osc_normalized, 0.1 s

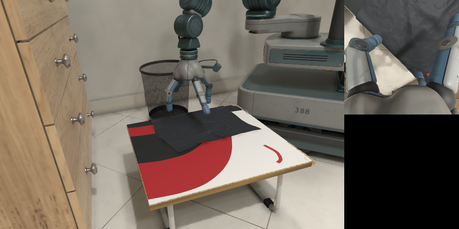R 361 422 256, 0 4 -100, 64 77 3, 132, tips 0 -75 157, 124 0 138, 0 77 158, -124 0 138. Camera 13 1151 609, 45 -78 -44, -88 -47 -6

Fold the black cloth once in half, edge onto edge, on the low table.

[0.036, 0.021, 0.003, 0.047, -0.002, 0.098, -0.42, 0.000, 0.030, 0.000, 0.000, 0.000, 0.000, 0.000, -0.024, 0.000, 0.000, 0.000, 0.000]
